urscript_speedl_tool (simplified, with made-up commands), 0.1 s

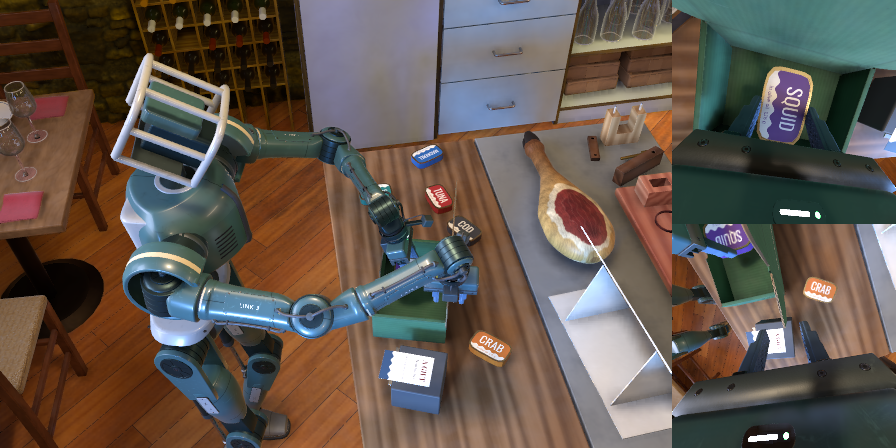R 168 1260 973, 3 97 25, 99 1 -14, 44. L 106 1403 1189, 34 94 -4, -16 1 -99, 60. Base. Camera 2381, -5 72 69, 100 7 0

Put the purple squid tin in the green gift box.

right: speedl(in_tool([0.000, 0.000, 0.000, 0.00, 0.00, 0.00]), a=5)
right: rq_move(153)
left: speedl(in_tool([-0.045, 0.007, 0.095, 0.00, 0.00, 0.00]), a=5)
left: rq_move(138)
set_base([0.000, 0.000, 0.00])
